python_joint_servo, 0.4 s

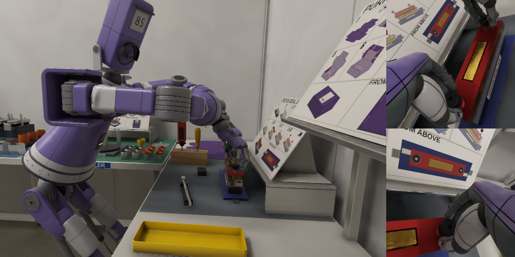R joints 118 20 -97 94 54 -96 110, 578 -56 117, 0 1 -100, 80 -59 0, 33, tips 15 23 124, 24 71 125, 6 71 125, -10 40 66. L joints 137 45 -124 98 94 -32 9, 577 143 116, 0 1 -100, -75 66 1, 33, tips 15 -23 124, 23 -70 125, 6 -71 125, -10 -40 66. Torso joints 394. Base. Camera 469 -887 382, -6 99 -16, 100 7 2
right.servo_j([2.062, 0.353, -1.686, 1.632, 0.945, -1.672, 1.927])
right.gripper.move(0.033)
right.move_thumb(0.015, 0.023, 0.124)
right.move_index(0.024, 0.071, 0.125)
right.move_middle(0.006, 0.071, 0.125)
right.move_ring(-0.010, 0.040, 0.066)
left.servo_j([2.397, 0.789, -2.163, 1.706, 1.641, -0.557, 0.163])
left.gripper.move(0.033)
left.move_thumb(0.015, -0.023, 0.124)
left.move_index(0.023, -0.070, 0.125)
left.move_middle(0.006, -0.071, 0.125)
left.move_ring(-0.010, -0.040, 0.066)
torso.move(0.394)
base.move(0.000, 0.000, 0.000)

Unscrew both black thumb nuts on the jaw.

right.servo_j([2.092, 0.137, -1.743, 1.276, 1.199, -1.888, 2.368])
right.gripper.move(0.034)
right.move_thumb(0.016, 0.022, 0.124)
left.servo_j([2.035, 0.756, -1.646, 1.360, 2.059, -1.028, -0.925])
left.move_thumb(0.014, -0.023, 0.124)
